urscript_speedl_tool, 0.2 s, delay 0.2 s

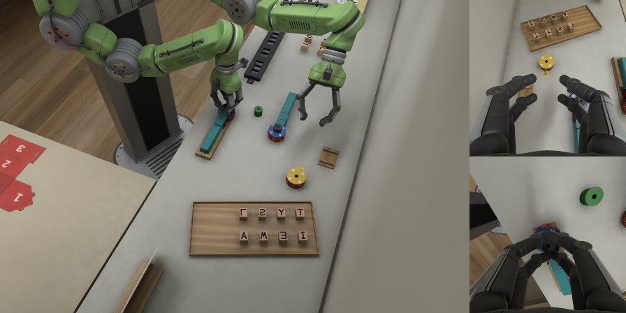R -25 823 756, -1 100 -1, 76 0 -65, 0, tips 19 -4 146, 18 3 144, -18 7 148, -18 0 144. L 216 725 622, -24 78 -58, -93 0 38, 36, tips 18 26 147, 18 -26 146, -18 -26 147, -18 26 146. Base. Camera 874, 0 83 56, 100 0 0

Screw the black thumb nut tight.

speedl(in_tool([0.001, 0.001, 0.003, 0.01, 0.00, 0.04]), a=5) # right
rq_move(255) # right
set_thumb([0.000, -0.036, 0.041]) # right
set_index([0.000, 0.053, 0.065]) # right
set_middle([0.000, 0.048, 0.065]) # right
set_ring([0.000, -0.050, 0.065]) # right
speedl(in_tool([0.000, 0.000, 0.000, 0.00, 0.00, 0.00]), a=5) # left
rq_move(182) # left
set_thumb([0.000, 0.000, 0.000]) # left
set_index([0.000, 0.000, 0.000]) # left
set_middle([0.000, 0.000, 0.000]) # left
set_ring([0.000, 0.000, 0.000]) # left
set_base([0.000, 0.000, 0.00])
